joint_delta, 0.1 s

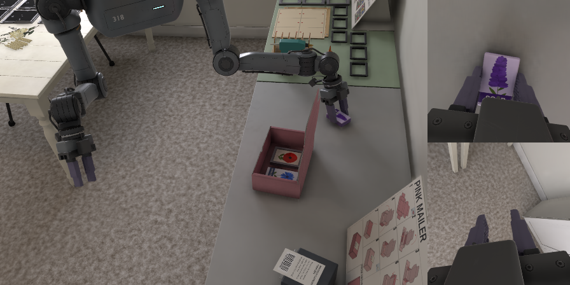R joints -5 -5 13 127 -6 -87 -48, 472 -317 220, 56 -7 -82, 51 -76 42, 36. L joints 14 -2 66 87 -11 -78 -42, 370 598 24, 33 8 -94, 25 -97 0, 49. Torso joints 608. Base. Camera 1430 -184 1131, -70 19 -68, 35 93 -10

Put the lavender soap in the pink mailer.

L500483497558498457506489 B500500500
